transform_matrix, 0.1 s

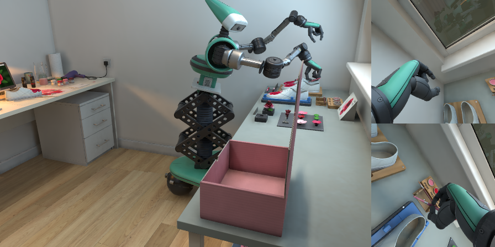R 641 -68 124, -7 -17 -98, 100 3 -7, 0, tips 18 36 106, 19 53 108, 7 44 67, -10 42 60, -21 41 54. L 699 126 365, 35 0 -94, -94 1 -35, 13, tips 15 -27 124, 15 -67 125, 6 -43 74, -10 -40 66, -21 -39 60. Base. Camera 51 -1978 519, -10 94 -34, 99 10 -2
right matrix: -0.047 0.997 -0.068 0.641 0.985 0.035 -0.170 -0.068 -0.167 -0.075 -0.983 0.124; gripper: 0.000; thumb: 0.018 0.036 0.106; index: 0.019 0.053 0.108; middle: 0.007 0.044 0.067; ring: -0.010 0.042 0.060; little: -0.021 0.041 0.054
left matrix: -0.013 -0.937 0.348 0.699 -1.000 0.014 0.002 0.126 -0.007 -0.348 -0.938 0.365; gripper: 0.013; thumb: 0.015 -0.027 0.124; index: 0.015 -0.067 0.125; middle: 0.006 -0.043 0.074; ring: -0.010 -0.040 0.066; little: -0.021 -0.039 0.060
base: 0.000 0.000 0.000

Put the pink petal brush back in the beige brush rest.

right matrix: 0.129 0.991 0.042 0.662 0.992 -0.128 -0.008 -0.066 -0.002 0.043 -0.999 0.100; thumb: 0.018 0.039 0.105; index: 0.019 0.050 0.106
left matrix: -0.012 -0.937 0.348 0.699 -1.000 0.014 0.003 0.126 -0.007 -0.348 -0.937 0.365; gripper: 0.014; index: 0.015 -0.067 0.126; middle: 0.006 -0.044 0.073; little: -0.022 -0.039 0.059
